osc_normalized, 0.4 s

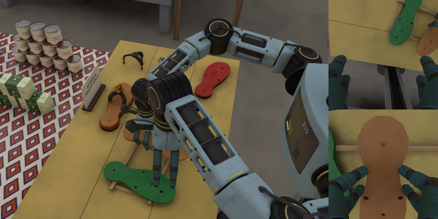R 547 -120 74, 0 0 -100, -28 -96 0, 43, tips 18 -29 130, 19 30 131, -19 39 131, -19 -40 131. L 468 129 321, 0 0 -100, 0 -100 0, 112, tips 19 66 131, 19 -66 131, -19 -66 131, -19 66 131. Base. Camera 457 561 957, 3 -68 -73, -100 -7 2

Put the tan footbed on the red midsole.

[-0.305, -0.479, 0.000, -0.002, -0.006, 0.386, 0.50, 0.000, 0.000, 0.000, 0.000, 0.000, 0.000, 0.000, 0.000, 0.000, 0.000, 0.000, 0.000, -0.001, -0.002, 0.001, 0.000, 0.000, 0.000, -1.00, 0.000, 0.000, 0.000, 0.000, 0.000, 0.000, 0.000, 0.000, 0.000, 0.000, 0.000, 0.000, 0.000, 0.000, 0.000]
